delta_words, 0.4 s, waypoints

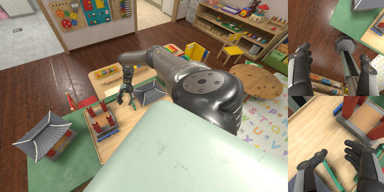R -131 742 491, -13 84 -53, -98 -2 21, 45, tips 0 -32 145, 23 31 147, 0 31 147, -23 31 147. L -441 391 -94, 0 100 0, 57 0 82, 126, tips 0 76 145, 23 -74 147, 0 -74 147, -23 -74 147. Base. Head -55 53. Camera 834, 0 80 60, 100 0 0

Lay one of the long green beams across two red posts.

R right 29 down 15 away 60 tipaway 20 ccw 24 open 1t500500500i500500500m500500500r500501500 L right 1 near 1 B500500500
